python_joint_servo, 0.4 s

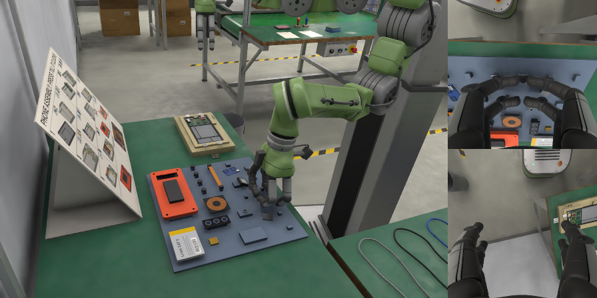R joints 6 -23 94 46 107 162 11, 472 -241 213, 0 0 -100, 0 100 0, 126, tips 18 -74 147, 18 74 147, -18 74 147, -18 -74 147. L joints 30 -22 30 98 139 123 31, 371 355 12, 12 3 -99, -24 97 0, 9, tips 18 13 130, 18 -12 131, -18 -10 129, -18 10 129. Torso joints 749. Camera 558 938 537, -12 -83 -54, -99 12 5
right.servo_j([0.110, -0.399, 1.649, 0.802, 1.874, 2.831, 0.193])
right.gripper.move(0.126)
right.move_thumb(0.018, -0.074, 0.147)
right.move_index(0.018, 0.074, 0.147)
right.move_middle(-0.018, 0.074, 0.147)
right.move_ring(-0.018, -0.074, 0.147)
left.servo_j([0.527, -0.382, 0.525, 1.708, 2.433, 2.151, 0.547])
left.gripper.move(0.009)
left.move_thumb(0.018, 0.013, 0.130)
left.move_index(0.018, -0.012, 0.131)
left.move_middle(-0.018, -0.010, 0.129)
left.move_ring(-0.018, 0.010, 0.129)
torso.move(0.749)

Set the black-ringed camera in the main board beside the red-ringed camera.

left.servo_j([0.519, -0.388, 0.545, 1.717, 2.411, 2.185, 0.535])
left.gripper.move(0.000)
left.move_thumb(0.018, 0.011, 0.130)
left.move_index(0.018, -0.009, 0.129)
